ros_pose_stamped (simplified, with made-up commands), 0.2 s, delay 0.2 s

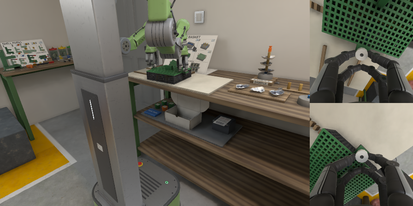R 465 -10 890, 1 0 -100, -66 -75 0, 21, tips 18 -17 146, 18 21 146, -18 4 141, -18 -5 141. L 460 255 891, 0 0 -100, -93 -36 0, 21, tips 18 19 146, 18 -18 146, -18 -5 141, -18 5 141. Base. Camera -502 -716 1180, 65 65 -40, 69 -72 -6
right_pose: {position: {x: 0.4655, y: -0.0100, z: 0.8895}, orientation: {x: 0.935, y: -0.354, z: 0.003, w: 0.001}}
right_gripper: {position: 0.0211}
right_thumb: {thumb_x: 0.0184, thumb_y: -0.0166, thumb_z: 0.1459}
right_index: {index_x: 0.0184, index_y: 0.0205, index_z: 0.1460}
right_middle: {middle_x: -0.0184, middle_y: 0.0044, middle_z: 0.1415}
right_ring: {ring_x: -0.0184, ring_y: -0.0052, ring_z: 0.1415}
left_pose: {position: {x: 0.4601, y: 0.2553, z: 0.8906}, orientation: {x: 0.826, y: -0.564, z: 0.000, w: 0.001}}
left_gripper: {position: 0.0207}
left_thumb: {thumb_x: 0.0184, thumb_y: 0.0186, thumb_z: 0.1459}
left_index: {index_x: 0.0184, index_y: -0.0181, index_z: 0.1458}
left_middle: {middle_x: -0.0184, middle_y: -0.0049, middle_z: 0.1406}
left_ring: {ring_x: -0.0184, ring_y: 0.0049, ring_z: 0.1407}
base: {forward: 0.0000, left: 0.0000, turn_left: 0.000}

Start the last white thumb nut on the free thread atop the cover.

right_pose: {position: {x: 0.4787, y: -0.0055, z: 0.8859}, orientation: {x: 0.684, y: -0.730, z: 0.000, w: 0.002}}
right_gripper: {position: 0.0066}
right_thumb: {thumb_x: 0.0184, thumb_y: 0.0123, thumb_z: 0.1307}
right_index: {index_x: 0.0184, index_y: -0.0220, index_z: 0.1216}
right_middle: {middle_x: -0.0184, middle_y: -0.0224, middle_z: 0.1235}
right_ring: {ring_x: -0.0184, ring_y: 0.0208, ring_z: 0.1244}
left_pose: {position: {x: 0.4762, y: 0.2551, z: 0.8887}, orientation: {x: 0.492, y: -0.870, z: -0.001, w: 0.001}}
left_gripper: {position: 0.0062}
left_thumb: {thumb_x: 0.0183, thumb_y: -0.0119, thumb_z: 0.1301}
left_index: {index_x: 0.0184, index_y: 0.0227, index_z: 0.1220}
left_middle: {middle_x: -0.0184, middle_y: 0.0186, middle_z: 0.1260}
left_ring: {ring_x: -0.0184, ring_y: -0.0187, ring_z: 0.1261}
base: {forward: -0.0001, left: 0.0000, turn_left: 0.000}
